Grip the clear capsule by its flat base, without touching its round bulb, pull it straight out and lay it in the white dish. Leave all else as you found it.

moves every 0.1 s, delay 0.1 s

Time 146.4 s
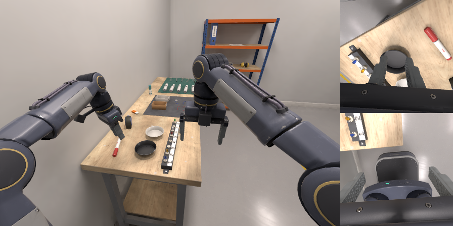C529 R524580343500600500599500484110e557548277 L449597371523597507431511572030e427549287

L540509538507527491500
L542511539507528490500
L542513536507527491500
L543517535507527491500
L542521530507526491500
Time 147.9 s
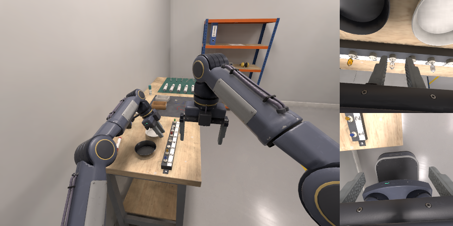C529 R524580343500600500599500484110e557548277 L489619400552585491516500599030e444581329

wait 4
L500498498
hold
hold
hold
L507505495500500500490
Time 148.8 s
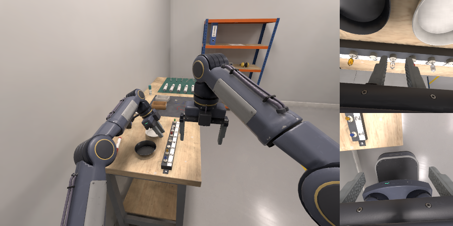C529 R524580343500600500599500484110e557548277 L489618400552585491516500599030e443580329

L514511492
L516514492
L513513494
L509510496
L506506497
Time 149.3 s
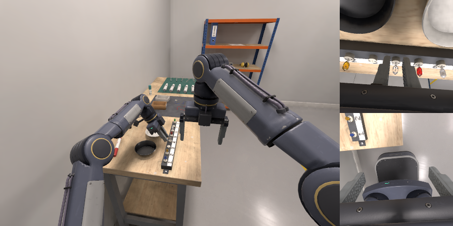C529 R524580343500600500599500484110e557548277 L495624397552585491516500599020e443578327

L503503498
hold
hold
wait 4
L500498499
L499498500
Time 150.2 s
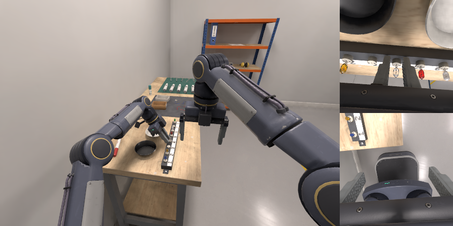C529 R524580343500600500599500484110e557548277 L496626397552585491516500599020e442578327

L500499500
L501501499
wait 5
L500499499500500500480
hold
hold
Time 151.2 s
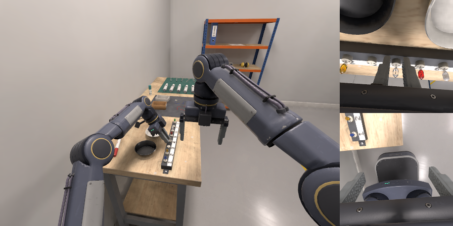C529 R524580343500600500599500484110e557548277 L496626397552585491516500599020e443578327

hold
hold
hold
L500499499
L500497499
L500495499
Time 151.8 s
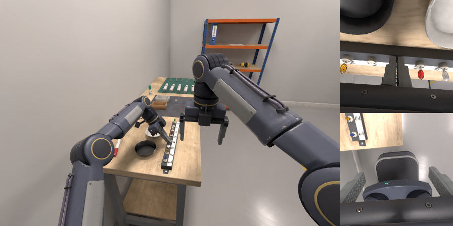C529 R524580343500600500599500484110e557548277 L496626397552585491516500599002e443578327

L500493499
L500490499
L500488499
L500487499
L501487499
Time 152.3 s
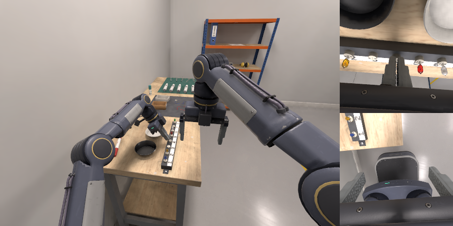C529 R524580343500600500599500484110e557548277 L496623397552585491516500599002e443578327

L501490498
L500495498
hold
hold
hold
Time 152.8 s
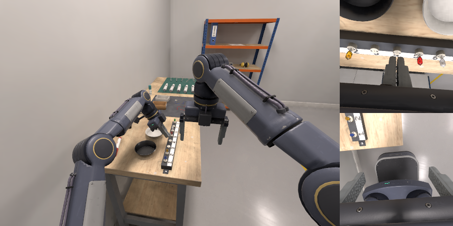C529 R524580343500600500599500484110e557548277 L496619397552585491516500599002e444577327

L497491498502502503500
L493484497504505506500
L488478495508509512500
L483479494510513516500
L479481496512515520500
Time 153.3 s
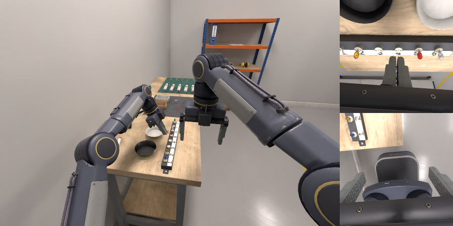C529 R524580343500600500599500484110e557548277 L493613396542591494525495597002e447576326

L477487501512515521500
L478492508513516521500
L479496514512516520500
L480501521512516520500
L482506525513515520500
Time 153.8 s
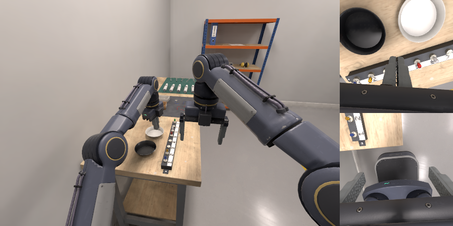C529 R524580343500600500599500484110e557548277 L481608400507599508554490584002e455572323

L486512529513515520500
L490516530513515520500
L495520529512514519500
L498519526511513516500
L500518520508510512500
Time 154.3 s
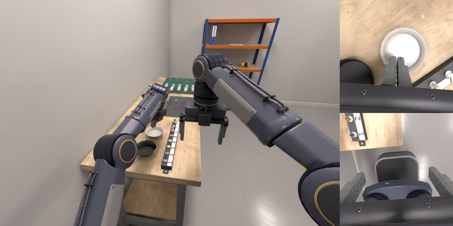C530 R524579342500600500599500483110e557547276 L477614414479593530577497564002e462573324

L499514513506506508500
L500508505
hold
hold
hold
L500506499500500500509
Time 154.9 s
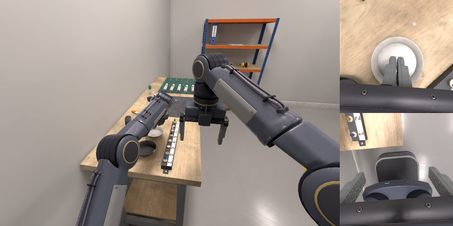C530 R524579342500600500599500483110e557547276 L477619419473588538582500558002e463573324

L500513499
L499517499
L499515499
L500511499
L500507499
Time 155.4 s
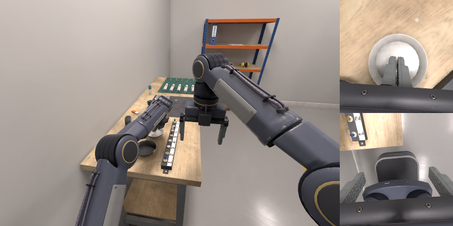C530 R524579342500600500599500483110e557547276 L476625419473588538582500558002e463573324

L500503499
hold
hold
L500499499500500500523
hold
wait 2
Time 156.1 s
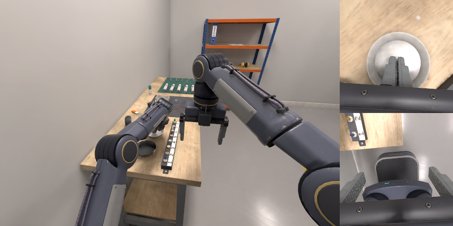C530 R524579342500600500599500483110e557547276 L476627419473588538582500558002e462573324

hold
hold
L500498499
L501490498
L502481497500500500534
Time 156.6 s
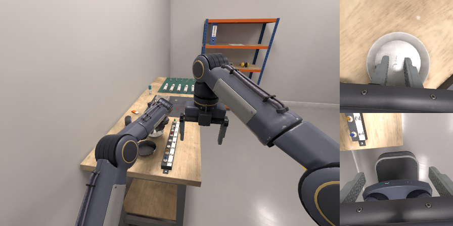C530 R524579342500600500599500483110e557547276 L476627419473588538581500558025e462573324

L503471495
L504466492
L506463490
L507464489
L506470491
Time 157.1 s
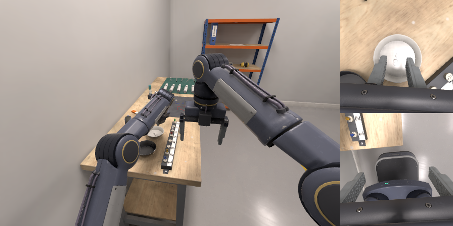C530 R524579342500600500599500483110e557547276 L478613417473588538582500558040e464571322

L505476492
L503487495
hold
hold
hold
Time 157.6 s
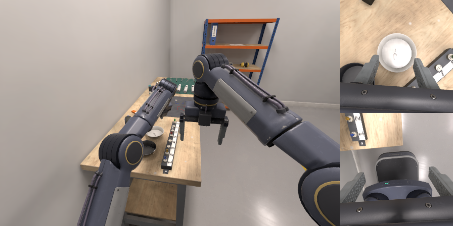C530 R524579342500600500599500483110e557547276 L480603414473588538582500558059e467570321

hold
hold
hold
hold
hold
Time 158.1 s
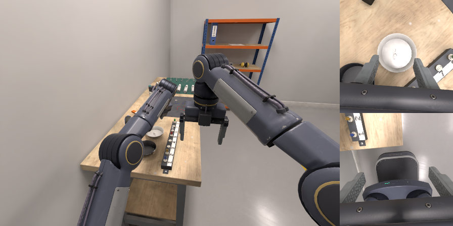C530 R524579342500600500599500483110e557547276 L480604414473588538581500558059e467570321

hold
hold
hold
hold
hold
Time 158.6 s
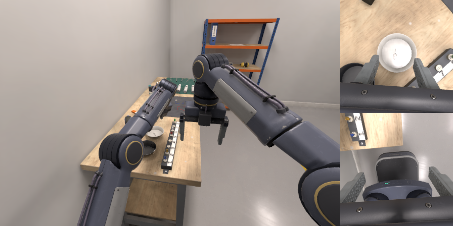C530 R524579342500600500599500483110e557547276 L480604414473588538581500558059e467570321

done
